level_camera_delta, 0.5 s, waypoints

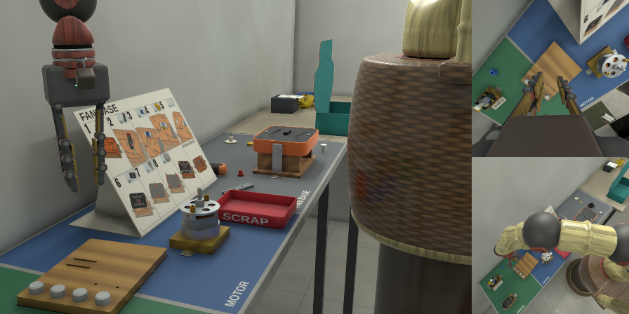R -248 240 749, 1 100 0, 86 -1 50, 30. Base. Camera 414, 0 27 96, 100 0 0

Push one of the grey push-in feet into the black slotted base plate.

R452554419499500501500
